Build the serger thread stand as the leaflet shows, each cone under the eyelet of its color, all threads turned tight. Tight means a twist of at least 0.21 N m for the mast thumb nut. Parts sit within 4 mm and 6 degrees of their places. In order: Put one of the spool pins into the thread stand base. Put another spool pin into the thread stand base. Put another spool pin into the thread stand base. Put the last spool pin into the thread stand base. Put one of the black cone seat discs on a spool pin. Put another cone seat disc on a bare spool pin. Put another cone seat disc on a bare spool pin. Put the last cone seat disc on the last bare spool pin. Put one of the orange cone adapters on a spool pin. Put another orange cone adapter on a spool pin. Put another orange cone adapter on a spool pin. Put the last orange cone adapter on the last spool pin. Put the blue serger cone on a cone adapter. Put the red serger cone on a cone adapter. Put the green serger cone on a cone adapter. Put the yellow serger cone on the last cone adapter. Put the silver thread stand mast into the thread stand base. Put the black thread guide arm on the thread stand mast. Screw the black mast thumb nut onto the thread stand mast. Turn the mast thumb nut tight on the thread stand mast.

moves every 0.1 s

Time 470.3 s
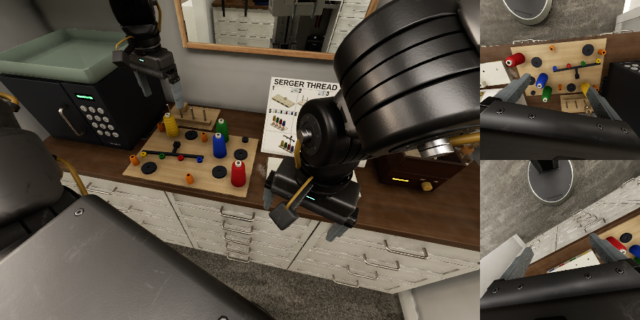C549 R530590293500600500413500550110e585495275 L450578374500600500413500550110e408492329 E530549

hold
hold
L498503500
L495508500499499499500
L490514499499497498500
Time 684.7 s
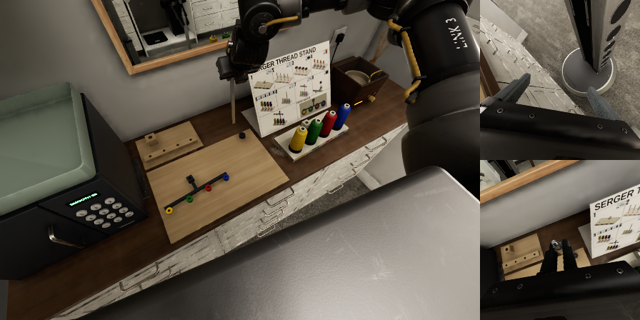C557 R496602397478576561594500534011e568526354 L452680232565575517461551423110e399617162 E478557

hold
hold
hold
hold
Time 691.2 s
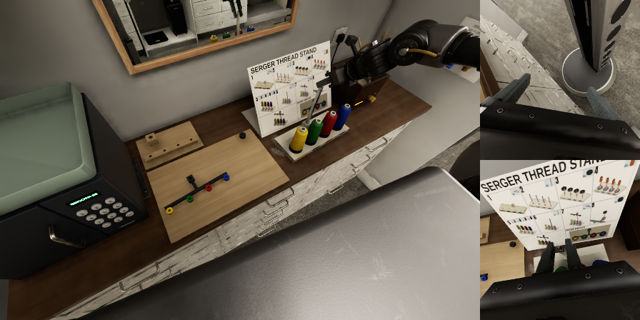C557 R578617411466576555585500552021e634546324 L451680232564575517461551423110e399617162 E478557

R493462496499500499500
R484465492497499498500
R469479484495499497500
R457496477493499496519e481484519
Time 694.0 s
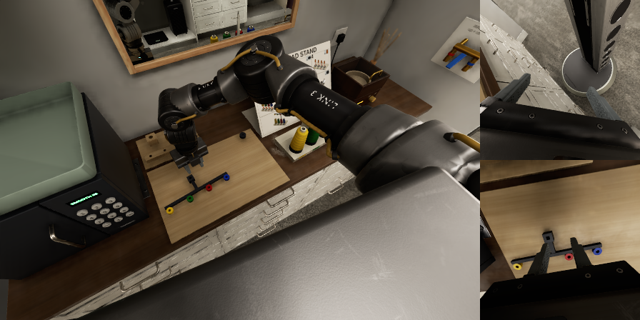C557 R462662346498600503583500556040e516562344 L452680232564575517461551423110e399617162 E478557

R486514491e484512488
Re495504496
hold
hold
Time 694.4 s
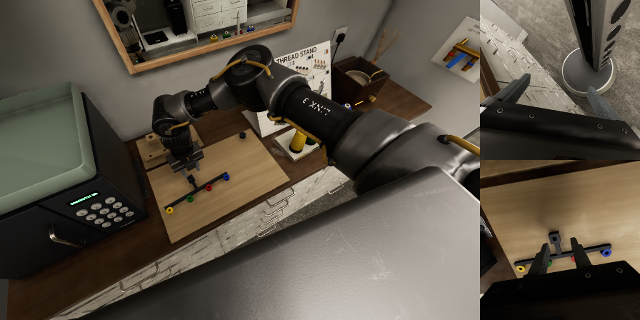C557 R458665344499600502583500556040e511565341 L451680232564575517461551423110e399617162 E478557

hold
hold
R494508497499500499500
R490517495
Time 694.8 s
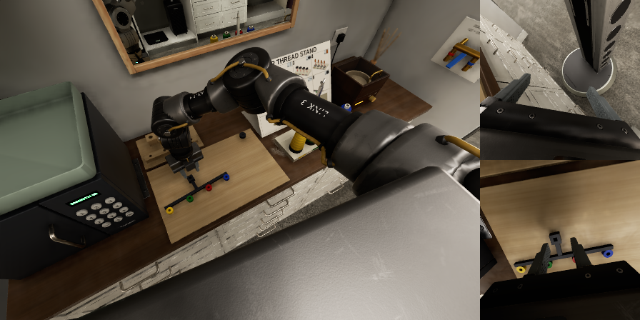C557 R456668343500600501583500556040e510565341 L451680232564575517461551423110e399617162 E478557

R491522495499500499500
R496522498
R499519500
R501515500
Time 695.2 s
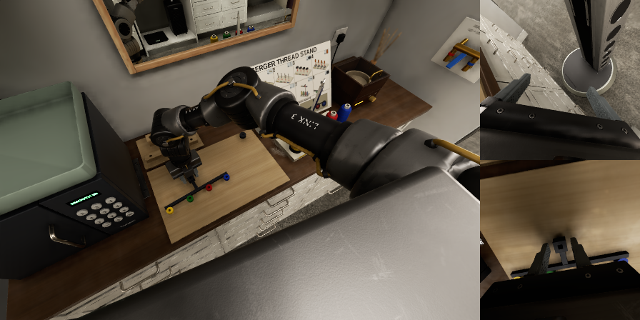C557 R455675343500600500583500556040e506572336 L452680232565575517461551423110e399617162 E478557

R501508500
hold
hold
R499499500500500500460
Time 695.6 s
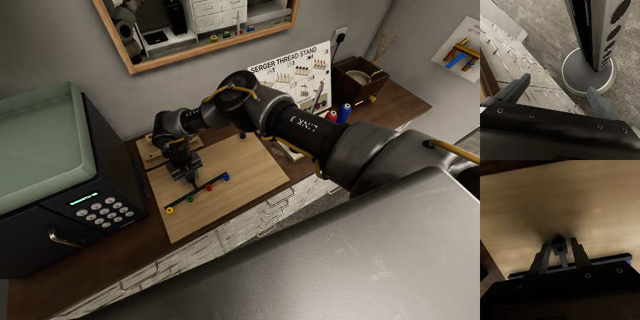C557 R455677342500600500583500556040e505574335 L452680232565575517461551423110e399617162 E478557

hold
hold
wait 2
R501500500
hold
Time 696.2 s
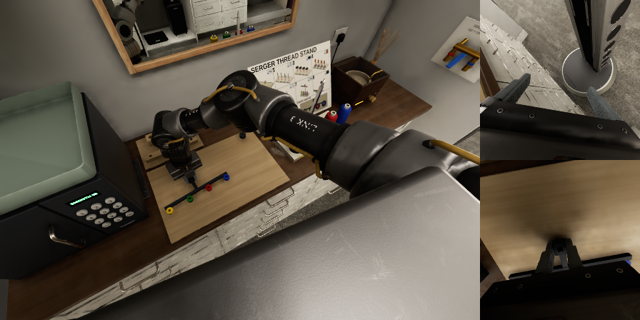C557 R455677342500600500583499557023e505574335 L452680232565575517461551423110e399617162 E478557

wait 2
R500500500
R500498500
R502488501
R506475503
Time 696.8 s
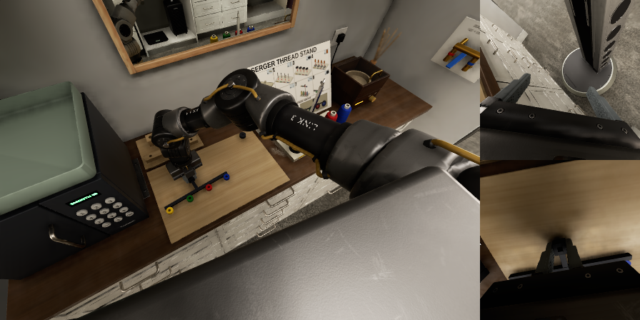C557 R455675343500600501583499556023e506573336 L452680232565575517461551423110e399617162 E478557

R518466509499501500500
R530462515
R539464520
R544468522e542471526
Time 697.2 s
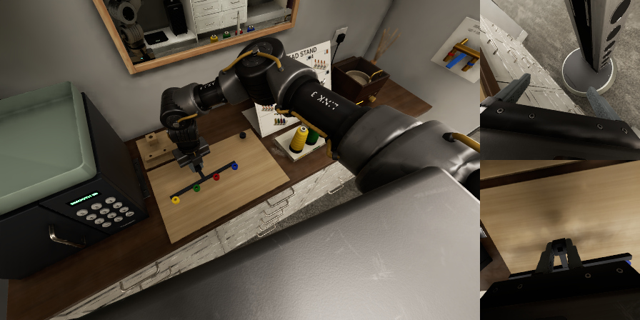C557 R465661348500600500583500556023e519561346 L452680232565574517461551423110e399617162 E478557

R545471522e544473522
R545473522e543475519
R546473523
R546474523500501499500
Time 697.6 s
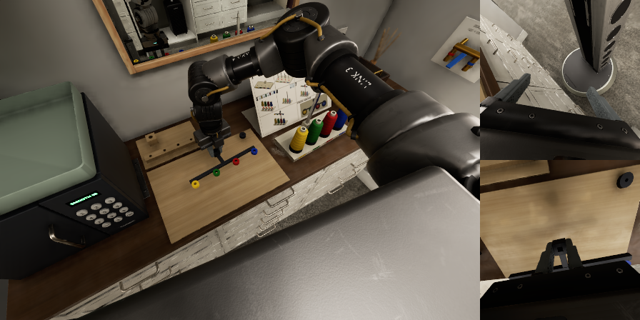C557 R481651356500600500583500556023e537551354 L452680232565575517461551423110e399617162 E478557

R546473523
R545474523
R545473523
R544472523
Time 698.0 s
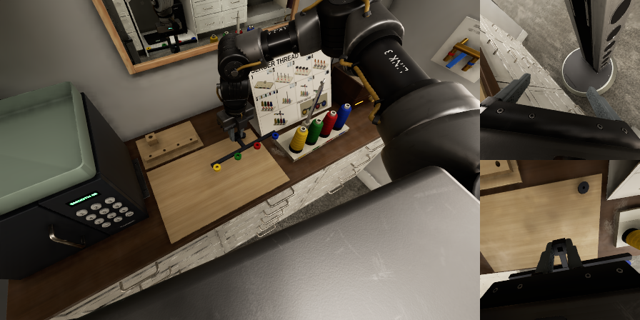C557 R500640365500600500584500555023e555542357 L451680232565575517461551423110e399617162 E478557

R543470522499501500500
R542469522e537476496
R541468522
R540468522
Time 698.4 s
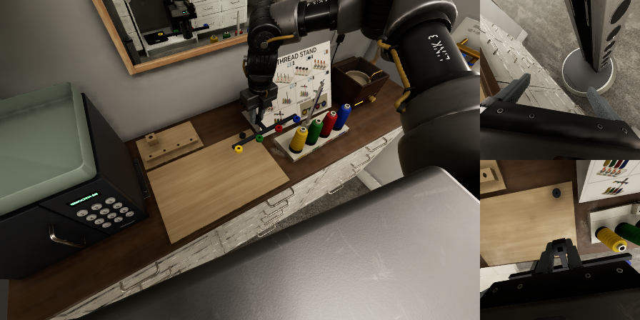C557 R519627376500600500584500554023e572533355 L451680232565575517461551423110e399617162 E478557

R541470523
R542471524
R544472524500501500500
R544474524
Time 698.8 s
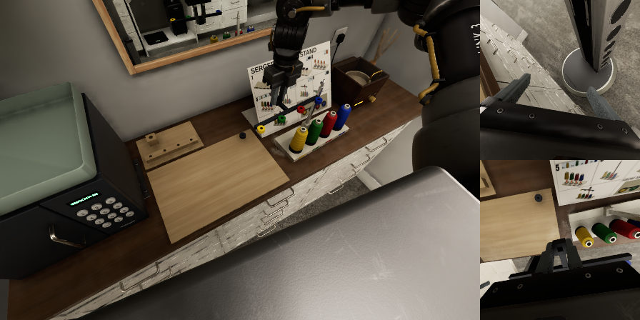C557 R537615385500600499584501554023e584527352 L452680232565575517461551423110e399617162 E478557

R546478525
R546481526
R547485527e510491494
R548488528501501499500
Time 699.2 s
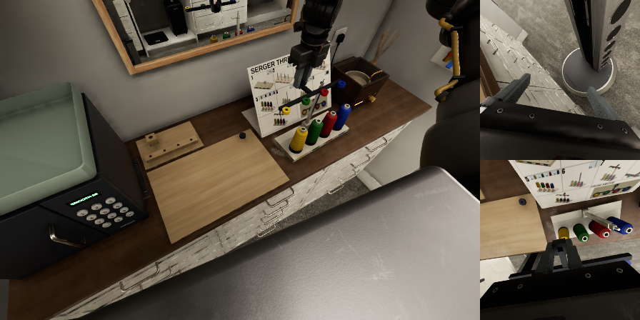C557 R555607396499600499584501554023e591523349 L451680232564575517461551423110e399617162 E478557

R549495529
R548501528
R541508524
R531510519
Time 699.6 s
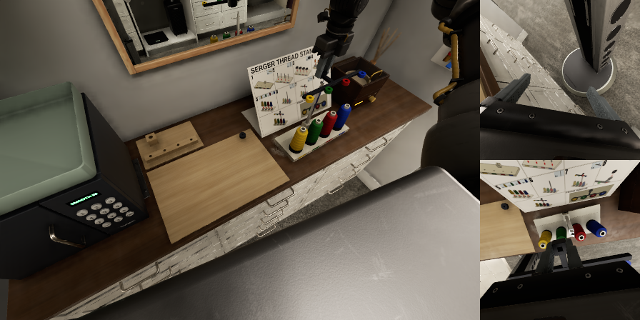C557 R574606407500600500585500553023e592525349 L451680232564575517461551423110e399617162 E478557

R518508511
hold
hold
hold
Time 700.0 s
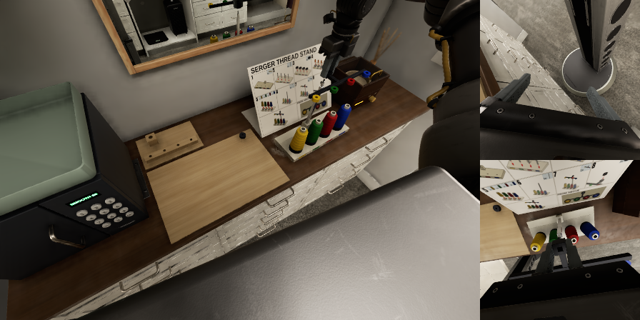C557 R579608410500600500585500553023e591527350 L451680232564575517461551423110e399617162 E478557

hold
R500506501
R499511501501500500500
R499513500
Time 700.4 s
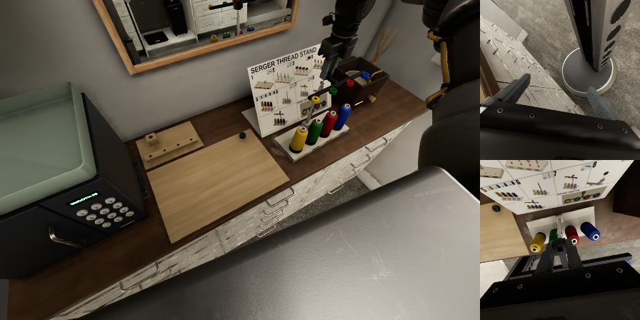C557 R579611410500600501585499553023e591528350 L451680232564575517461551423110e399617162 E478557

R499510500
hold
hold
R500500500
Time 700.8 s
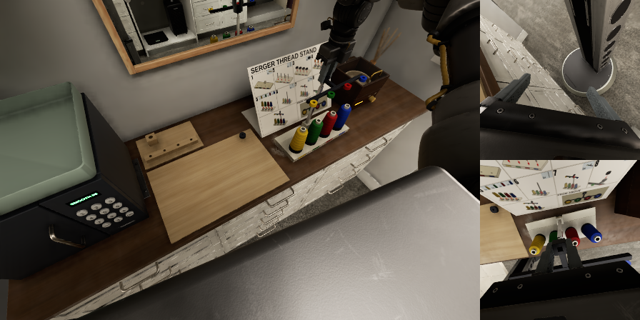C557 R579613410500600501585499553023e592529350 L451680232564575517461551423110e399617162 E478557

hold
hold
hold
R500507499
R499514499
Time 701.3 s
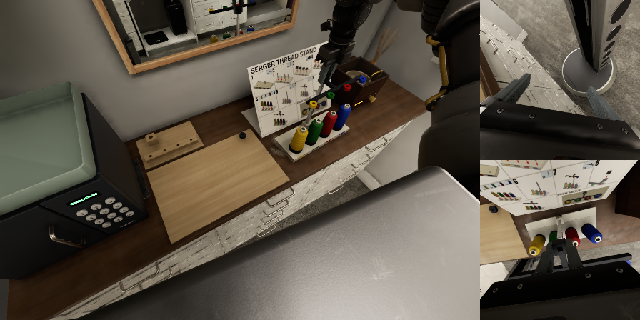C557 R579615410500600501585499553023e592530350 L451680232564575517461551423110e399617162 E478557

R500516500
R500512501
hold
hold
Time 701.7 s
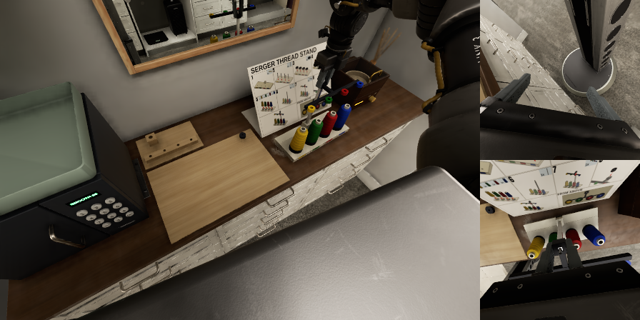C557 R579619410500600501585499553023e592533351 L451680232564575517461551423110e399617162 E478557

R500501499
hold
hold
R501501501500500500511
hold
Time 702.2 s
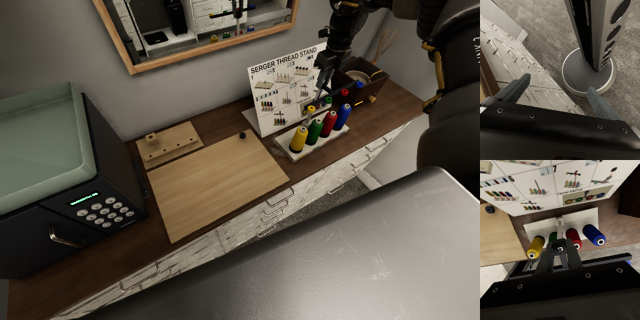C557 R579619410500600501585499553023e592533351 L452680232565575517461551423110e399617162 E478557

R500501500
hold
hold
hold
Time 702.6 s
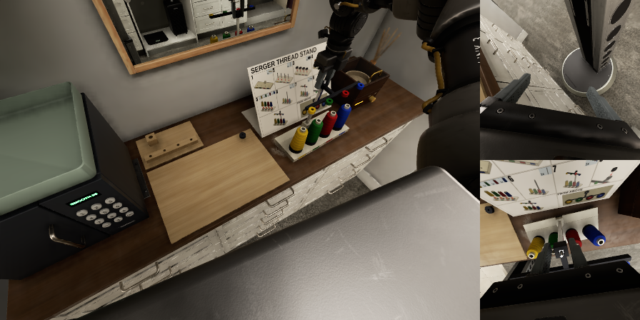C557 R579619410500600501585499553034e592533351 L452680232565575517461551423110e399617162 E478557

R499484500
R496471499500499500500
R480467497500497500500
R463476493499494500512
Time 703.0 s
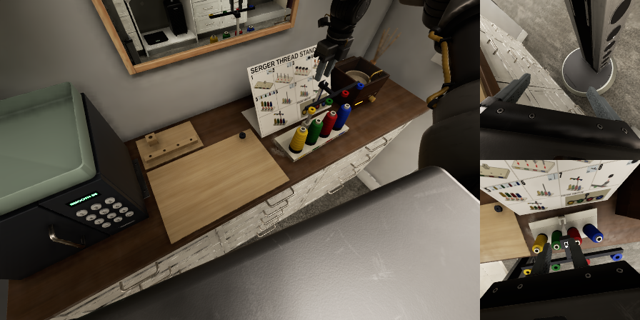C557 R576611409500600501584499555034e591528350 L451680232564575517461551423110e399617162 E478557

R450492491499492500500
R446508489499492500500
R448521489500492500500
R451526488500492500500e479509507
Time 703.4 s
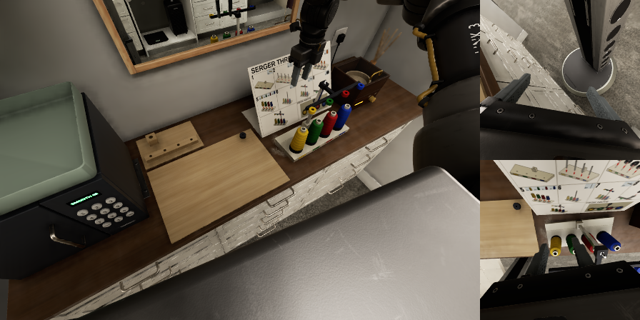C557 R553613405500600501576499565046e583527352 L452680232565575517461551423110e399617162 E478557

R454530487500493500500e478512507
R455533486500493500500e478516507
R457535485500493501500e478518507
R458537486500493501500e474522507
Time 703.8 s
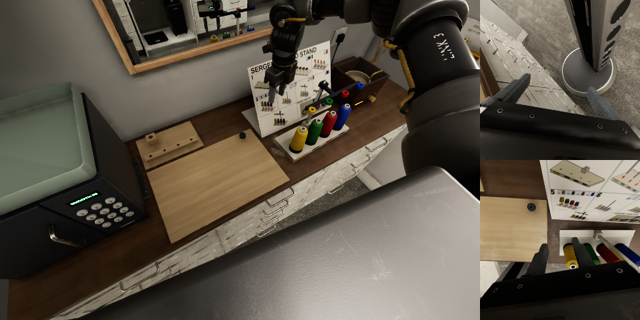C557 R536625400500600501570499571046e573533355 L451680232564575517461551423110e399617162 E478557

R460538488499494500500e471524506
R460539489500494500500e468527505
R460540492500494501500e464527502
R460541495500494501500
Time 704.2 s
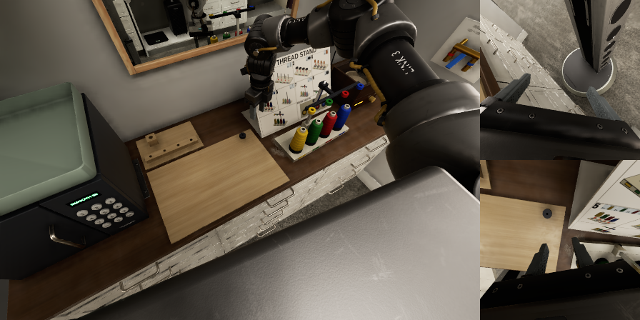C557 R520641395500600500564500577046e560544357 L451680232564575517461551423110e399617162 E478557

R464543500500494500500
R470545503500495500500
R480544505500496500500
R489537505501497500500e476536491
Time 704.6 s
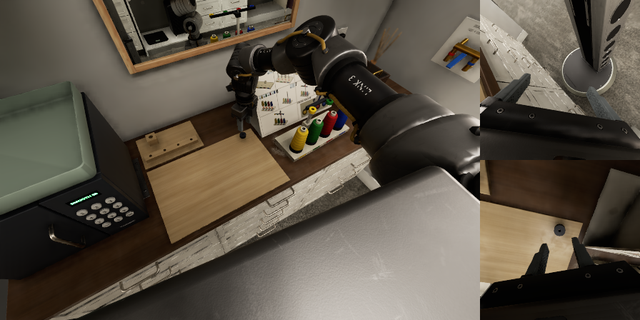C557 R507661396501600499558500582046e543558355 L452680232565575517461551423110e399617162 E478557

R496521503e489523494
R500508501
hold
hold
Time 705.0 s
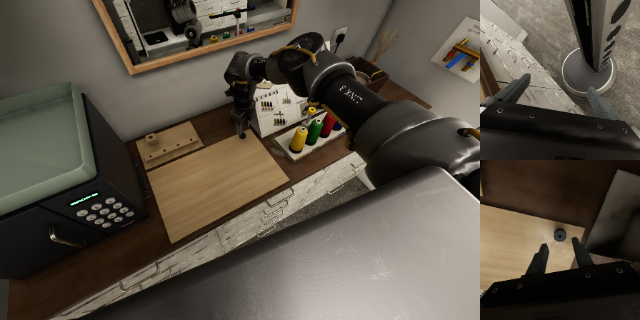C557 R506665397500600500557500582046e539565354 L451680232564575517461551423110e399617162 E478557

hold
R499510501500499500500
R499520502500497500500
R500525500
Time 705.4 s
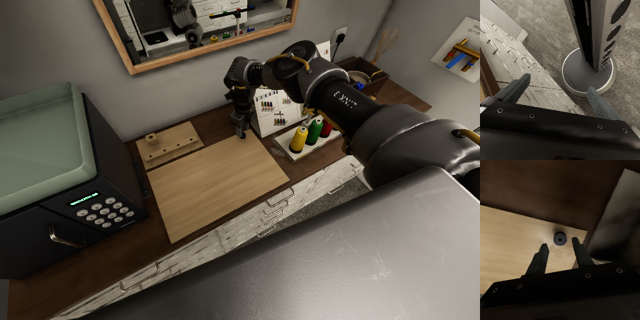C557 R506670397500600500555500584046e537568352 L451680232564575517461551423110e399617162 E478557

R500522501500498500500
R500519500
R500515500
R500508500
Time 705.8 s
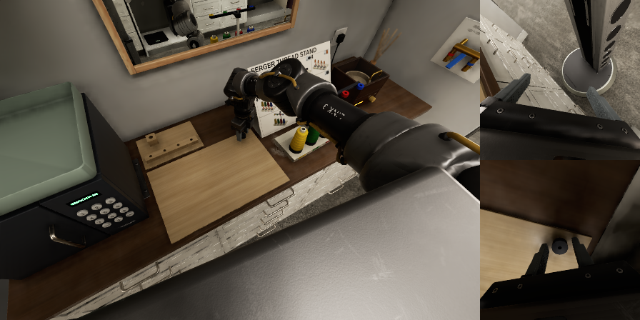C557 R506677397500600500554500584046e533576349 L452680232564575517461551423110e399617162 E478557

hold
hold
R500500500500500500460
R500500500500500500460
R500500500500500500460
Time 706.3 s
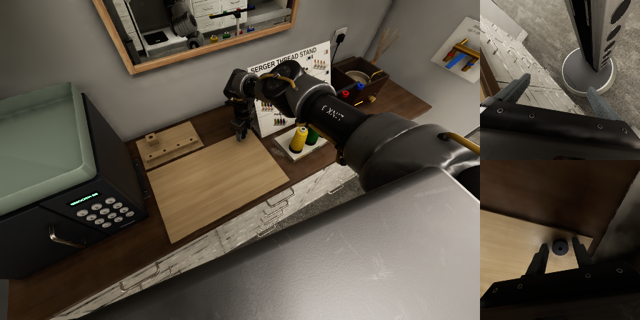C557 R506678397500600500554500584042e532577349 L451680232564575517461551423110e399617162 E478557

R500499500500500500460
R500499500500500500471
hold
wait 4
R501501500
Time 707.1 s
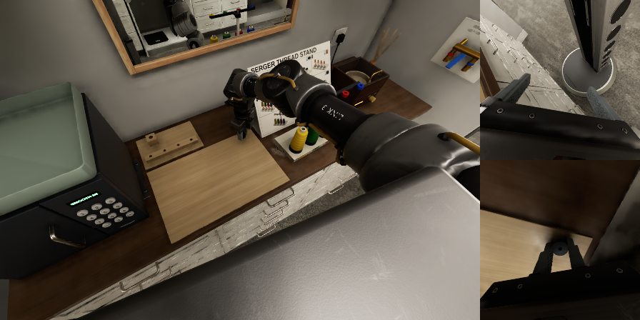C557 R506677397500600500554500584028e532576349 L452680232565575517461551423110e399617162 E478557

hold
hold
hold
R500487500
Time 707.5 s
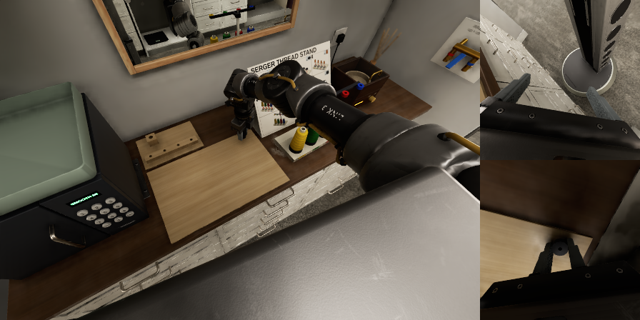C557 R506678397500600500554500584028e532577349 L452680232565575517461551423110e399617162 E478557

R501473500
R504458500
R508452497500500500500
R513447497
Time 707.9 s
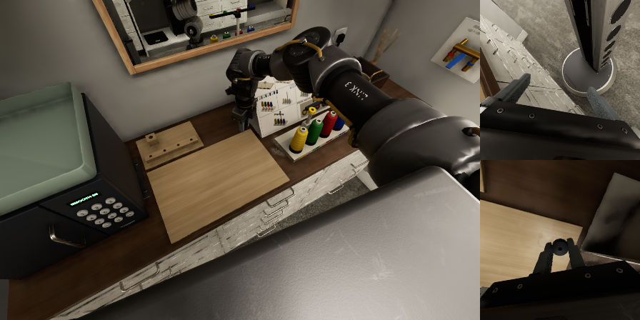C557 R508660397500600501554499584028e542563354 L452680232565575517461551423110e399617162 E478557

R519449496500499501500
R525452496
R531455496500499500500
R537460498
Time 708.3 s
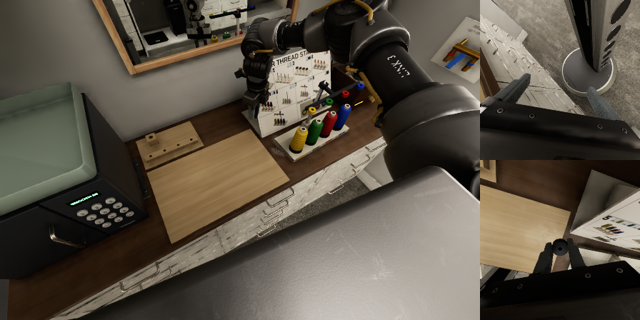C557 R517643395499600502553499585028e559547357 L452680232565575517461551423110e399617162 E478557

R541462500499499500500
R542465503499499500500
R543466505
R543467508500499499500
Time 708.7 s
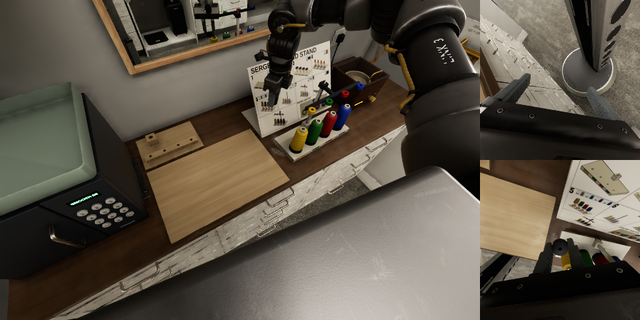C557 R536627397499600501552499586028e575536356 L451680232565575517461551423110e399617162 E478557

R542468511500498499500
R541467514
R541468515499499500500
R543471516499499500500e513482492
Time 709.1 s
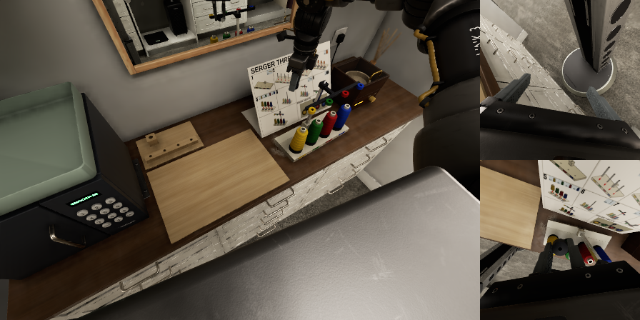C557 R553613402499600501550500587028e585529352 L452680232565575517461551423110e399617162 E478557

R546475515500498499500
R548482514500498499500
R550490512
R544500509499499500500
